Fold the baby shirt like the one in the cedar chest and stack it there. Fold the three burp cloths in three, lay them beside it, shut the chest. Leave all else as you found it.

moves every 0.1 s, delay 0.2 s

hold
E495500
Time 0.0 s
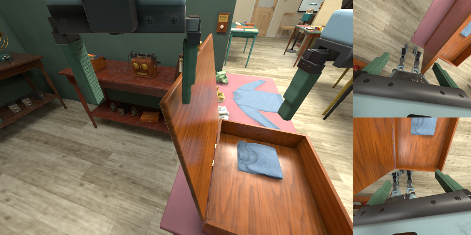C541 R556539295501600500600499501110e621509262 L486531293499600500600501501110e414497278 E500540

E484501
E477501
E481501
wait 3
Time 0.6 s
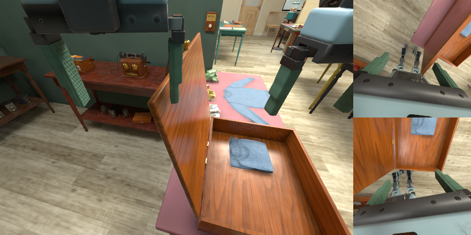C541 R551539299500600500600499509110e618508271 L481531292499600500600501509110e411497271 E495540

hold
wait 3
Le501507506
Le501515513
Le502518515
Le503515513
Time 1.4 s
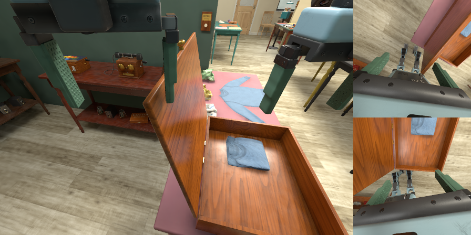C541 R550539300500600500600500510110e618508272 L481531291499600500599501510110e410498271 E495540

hold
hold
hold
hold
hold
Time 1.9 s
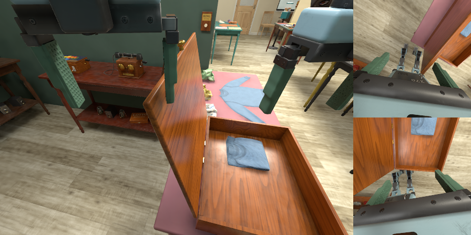C541 R550539300501600500600499510110e618508272 L481531292499600500599501510110e411504276 E495540

B494499500
B482497500
B467494500
B455492501
B446491501
B442491501
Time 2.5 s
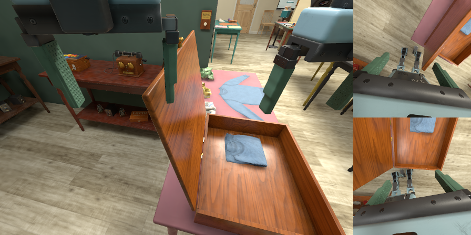C541 R550539300501600500600499510110e619508268 L481531291499600499599501510110e412504272 E495540

B443491500
B449491500
B458492500
B470495501
B485498500
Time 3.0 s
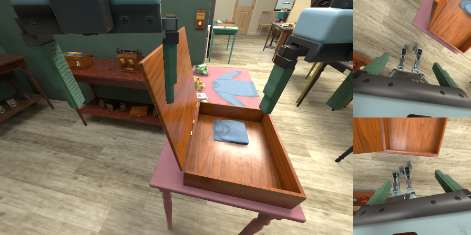C541 R550539300500600500600499510110e618509273 L481531292499600500599501510110e411504277 E495540

hold
hold
hold
hold
hold
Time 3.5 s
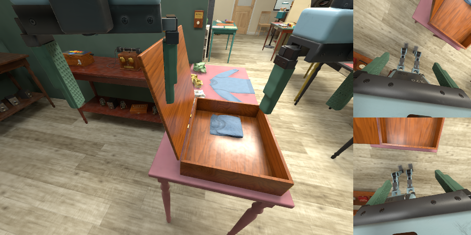C541 R550539300501600500600499510110e618508272 L481531291499600500599501510110e412504276 E495540

hold
hold
hold
hold
R500501499 L499501499
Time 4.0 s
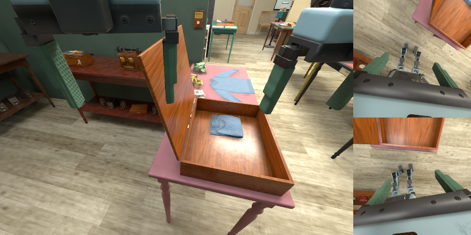C541 R550539300500600500600499510110e618508272 L481531291499600500599501510110e411504276 E495540

R502506498 L490508498
R504512497 L481515498
R505515496 L476519497
R505517496 L474520496
R506518495 L472521496e469507486
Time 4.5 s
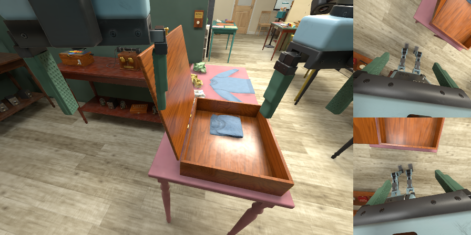C541 R551542299500600500600500510110e620511272 L475535291499600500599501510110e404508275 E495540

R506518495 L471522496e468505482
R506518494 L470522495e468511484
R506519494 L470524496500500500500
R506520495 L470524496
R507520495 L469524496
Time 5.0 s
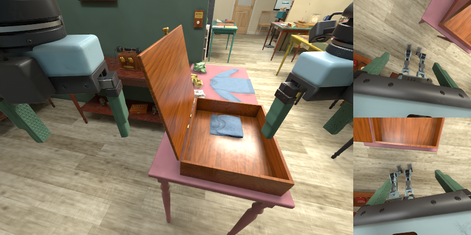C541 R554551296500600500600499510110e624515270 L461546288499600500599501510110e391512269 E495540

R507519495 L469524495
R506519495e509508493 L469524495
R506519495 L470523496
R506518495 L471522496
R506518495 L472522496
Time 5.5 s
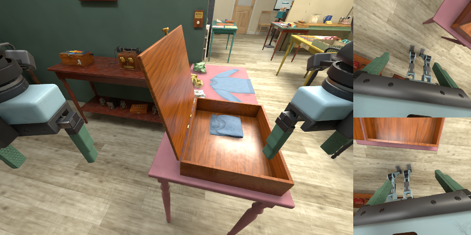C541 R558563293500600500600500510110e630522267 L443561285500600500600500510110e373526258 E495540

R506517495500500501500 L473521497
R505515496 L475519497
R504514496 L478517497
R503509497 L487510498
R501503499
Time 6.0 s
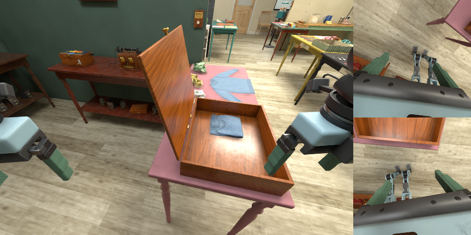C541 R561572291500600500600500510110e633528264 L429572283500600500600500510110e363535246 E495540

L500500500
hold
E498500
E483499
E456498
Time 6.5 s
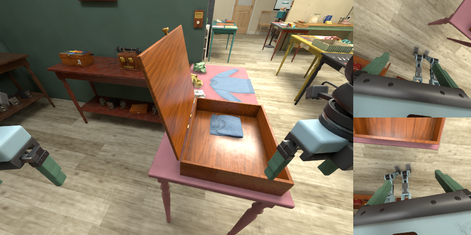C541 R562574290500600500600500510110e634528264 L427574282500600500600500510110e363536244 E495540

E422497
E391496
E369496
E360496
E364496
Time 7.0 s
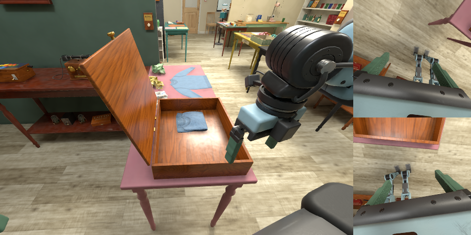C540 R531574310500600500587500549110e608529315 L411574248500600499587500549110e368536188 E471539

E381496
E409497
E445498
hold
hold
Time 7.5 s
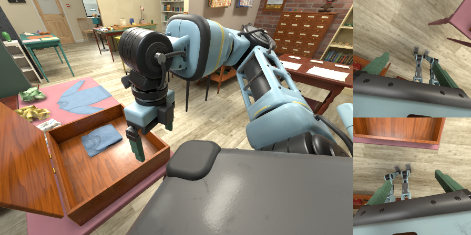C539 R482574314500600500546500589110e544529360 L415574197500600499546500589110e412537123 E438538

hold
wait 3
E498500
E483500
E459500
E441500
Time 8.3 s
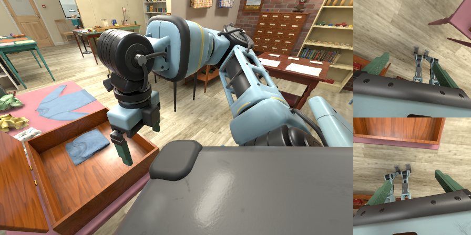C539 R477574313500600500541500591110e536529362 L417574192500600499541500591110e418537118 E435538

E443500
hold
hold
hold
hold
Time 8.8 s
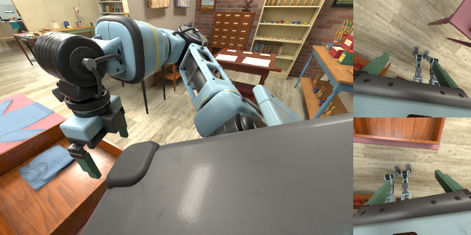C539 R458574305500600500518500598110e503529367 L429574173500600499517500598110e448537101 E421538

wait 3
E504501
E520503
E548508
E580514
E611520
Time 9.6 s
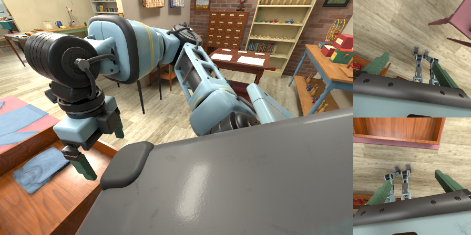C539 R460574307500600500521500598110e507529367 L427574176500600499521500598110e444537103 E423538

E635524
E651526
E656527
E652526
E638524
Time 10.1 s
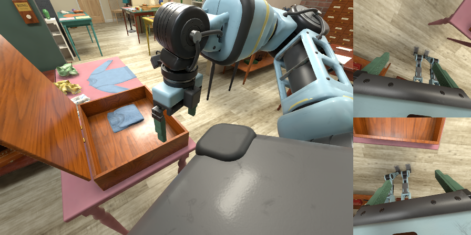C545 R507572317500600500569500572110e579527343 L410572223500600499569500572110e385534153 E455544

E615520
E585515
E550509
hold
hold
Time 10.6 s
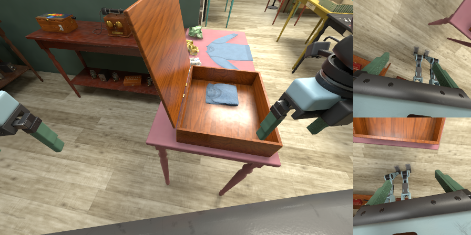C552 R564570290500600500600500506110e635524261 L429570287500600500600500506110e363532251 E497551

hold
hold
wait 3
B500499500
B498496501
B497493502
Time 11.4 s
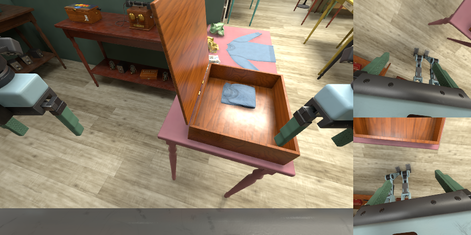C553 R567570287500600500600500501110e636524254 L432570290500600500600500501110e364532258 E500552

B496490503
B494487503
B493485503
B492482504
B491479505
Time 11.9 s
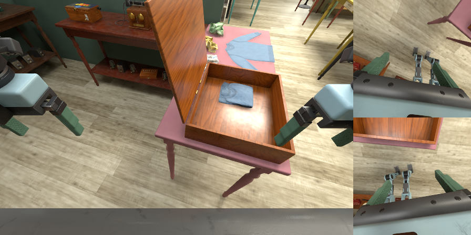C553 R567570287500600500600500501110e636524254 L432570290500600500600500501110e365532258 E500552

B490477506
R501500500 B489475506
B488473507
B487471507
B486469508
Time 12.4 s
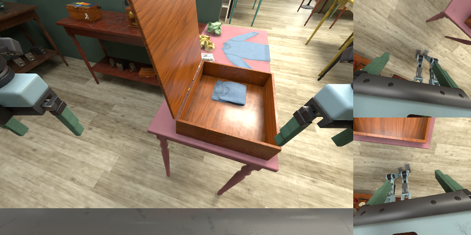C553 R567570287500600500600500501110e635524254 L432570290500600500600500501110e363532259 E500552

B485467508
B484465508
B484464508
B484463509
B483462510
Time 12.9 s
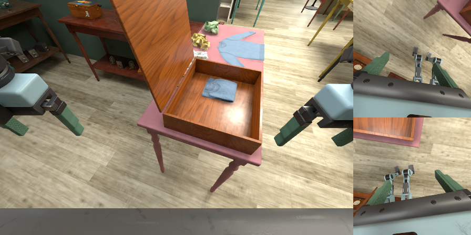C553 R567570287500600500600500501110e634524255 L432570290500600500600500501110e363532259 E500552

B483461510
B483460509
B482460509
B482460510
L500500500 B482460510
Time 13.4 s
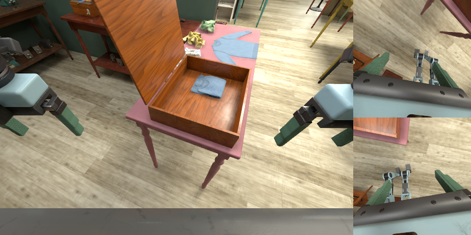C553 R566570287500600500600500501110e636524254 L432570290500600500600500501110e364532258 E500552

B483460510
B483460509
B483461509
B483462509
B484463509
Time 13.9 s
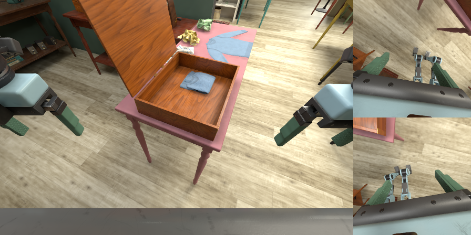C553 R566570287500600500600500501110e636524254 L432570290500600500600500501110e364532258 E500552

B484465509
B485466509
B486468508
B487469507
B487471507
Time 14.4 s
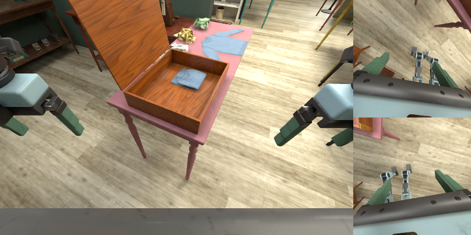C553 R566570287500600500600500501110e636524254 L432570290500600500600500501110e364532258 E500552

B488473507
B489476506
B490478505
B491480505
B492483504
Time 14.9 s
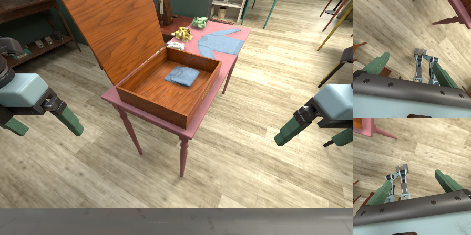C553 R566570287500600500600500501110e635524255 L432570290500600500600501501110e363532259 E500552

B494486503
B495488503
B496491502
B497494501
hold
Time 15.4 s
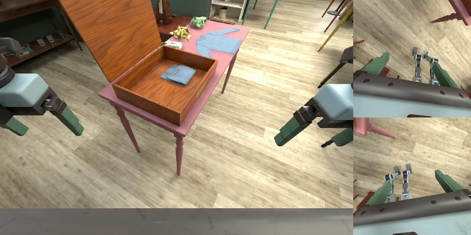C553 R566570287500600500600500501110e636524254 L432570290500600500600501501110e364532258 E500552

B500499501
B500498502
B500495504
B500492506
B500489509
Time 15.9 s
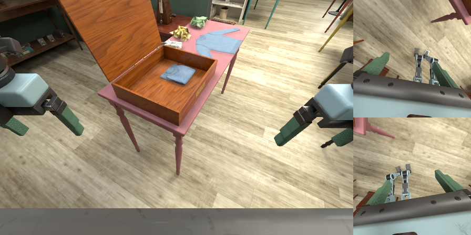C553 R567569287500600500600500501110e636524254 L432570290500600500600500501110e365532258 E500552

B500487511
B501485513
B501482514
B501480516
B501478518
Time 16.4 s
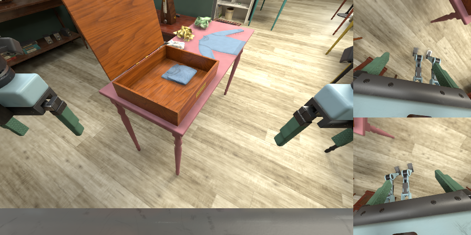C553 R567569287500600500600500501110e636524253 L432570290500600500600500501110e364532259 E500552

B501476520
B501474521
B501472523
B501470525
B501468526
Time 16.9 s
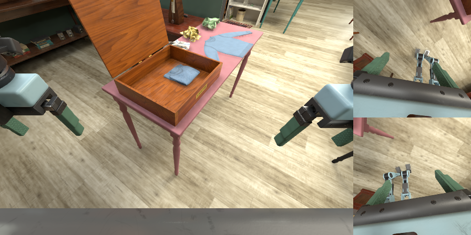C553 R567570287500600500600500501110e635524253 L432570290500600500600500501110e364532259 E500552

B502467527
B502465528
B502464530
B502463530
B502462531
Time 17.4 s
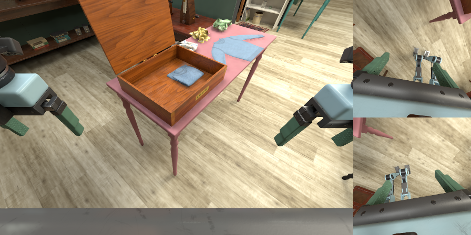C553 R567570287500600500600500501110e636524254 L432570290500600500600500501110e365532258 E500552

B502461532
B502461532
B502461532
B502460533
B502460533
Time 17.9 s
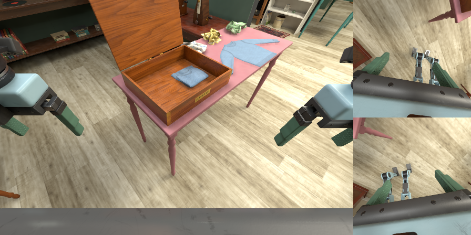C553 R566570287500600500600500501110e636524254 L432570290500600500600500501110e364532258 E500552

B502460533
B502460533
B502460533
B502461532
B502462531
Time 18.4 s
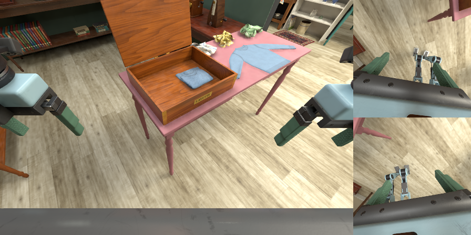C553 R567570287500600500600500501110e636524254 L432570290500600500600500501110e364532258 E500552

B502463530
B502464530
B502465529
B502466527
B501468526
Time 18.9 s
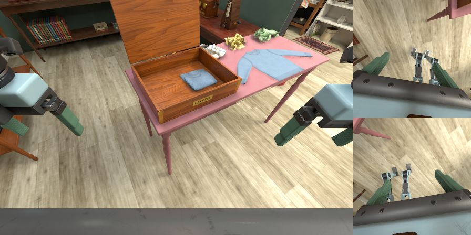C553 R566570287500600500600500501110e635524253 L432570290500600500600500501110e363532260 E500552

B501470525
B501471524
B501473522
B501475520
B501477518
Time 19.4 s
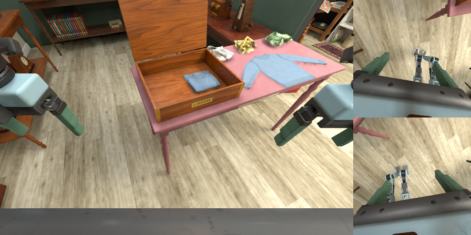C553 R567570287500600500600500501110e635524253 L432570290500600500600500501110e363532259 E500552

B501479517
B501482515
B501485513
B501487511
B500489509
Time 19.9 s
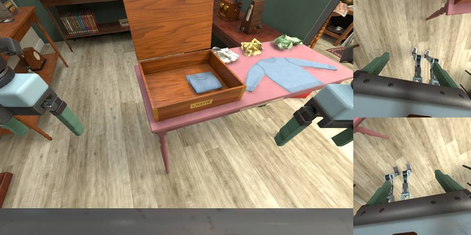C553 R566570287500600500600500501110e635524254 L432570290500600500600501501110e364532259 E500552

B500491507
B500494505
hold
B500499501
B500499500
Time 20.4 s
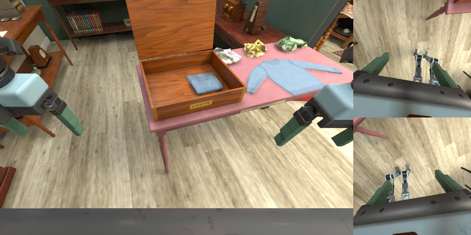C553 R566570287500600500600500501110e636524254 L431570290499600500600501501110e364532258 E500552

B501497500
B502495501
B503493502
B503492502
B503491501
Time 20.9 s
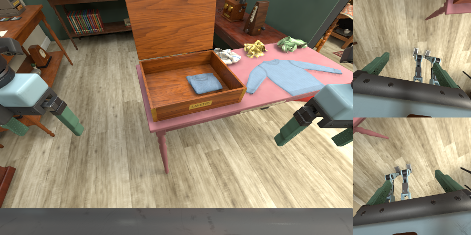C553 R567570287500600500600500501110e636524254 L432570290500600500600500501110e364532258 E500552

B504489502
B505488502
B506486503
B506484503
B506483503
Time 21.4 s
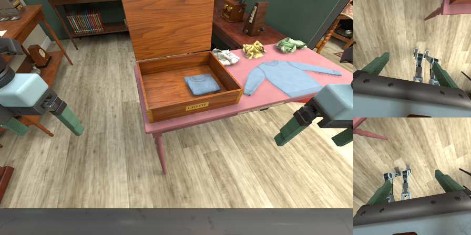C553 R567570287500600500600500501110e635524254 L432570290500600500600500501110e364532258 E500552

B507482503
B508480504
B508479505
B509478505
B509476504
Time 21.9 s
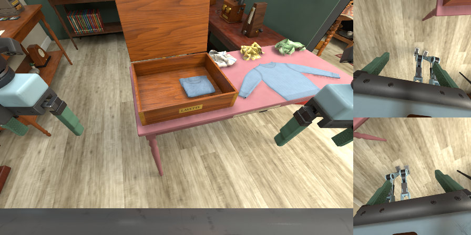C553 R567570287500600500600500501110e636524254 L432570290500600500600500501110e365532258 E500552

B510474504
B510473505
B511472506
B511471506
B512470506
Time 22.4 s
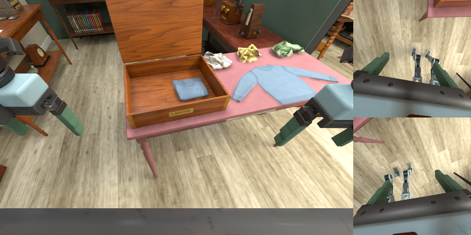C553 R566570287500600500600500501110e634524253 L432570290500600500600500501110e363532258 E500552

B512469506
B512468506
B513467506
B513466506
B513465506
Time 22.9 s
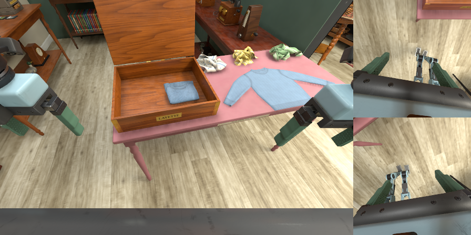C553 R567570287500600500600500501110e634524253 L432570290500600500600500501110e363532258 E500552

B514465507
B515464507
B515463507
B514462507
B515461508
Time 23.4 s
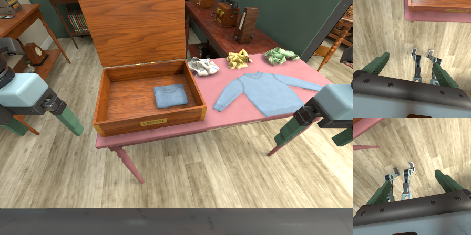C553 R567570287500600500600500501110e634524253 L432570290500600500600500501110e363532258 E500552

B515461508
B515461508
B516460507
B516459507
B516459508
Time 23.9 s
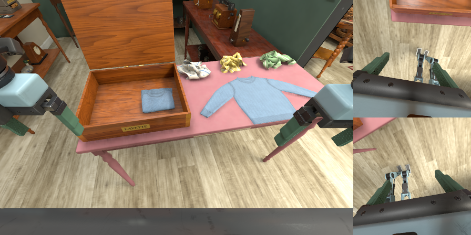C553 R567569287500600500600500501110e636524254 L432570290500600500600500501110e365532258 E500552

B516459508
B516459508
B516459508
B516459508
B516459508
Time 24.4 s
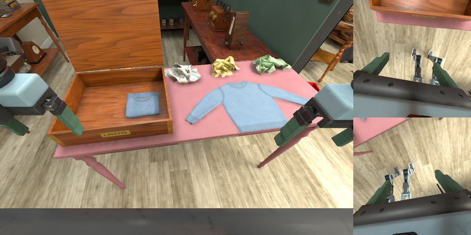C553 R567570287500600500600500501110e634524253 L432570290500600500600500501110e362532258 E500552

B516459508
B516459508
B516459508
B516460507
B515460507
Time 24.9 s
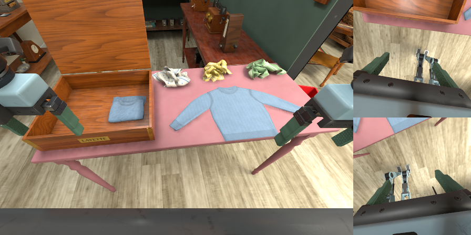C553 R567570287500600500600500501110e634524253 L432570290500600500600500501110e362532258 E500552

B515460508
B515460508
B515461507
B515462507
B515463507
